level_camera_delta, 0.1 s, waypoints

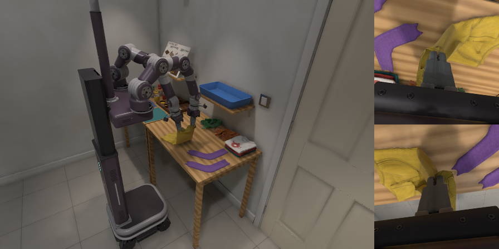R 56 762 1321, -4 100 -2, 55 0 -83, 3. L -41 763 1258, 18 98 12, -55 0 83, 2. Base. Camera 951, 1 50 86, 100 -2 0

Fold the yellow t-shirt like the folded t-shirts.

R501514499500500500497 L500514499500500500501 B500500500
